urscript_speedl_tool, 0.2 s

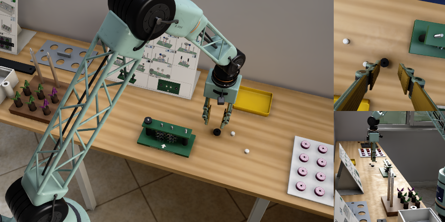R 207 1177 923, -2 100 0, -95 -2 30, 51. Base. Camera 1265, 1 77 64, 100 -1 0

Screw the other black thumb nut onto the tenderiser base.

speedl(in_tool([0.000, -0.049, 0.090, -0.02, 0.01, -0.38]), a=5)
rq_move(181)
set_base([0.000, 0.000, 0.00])
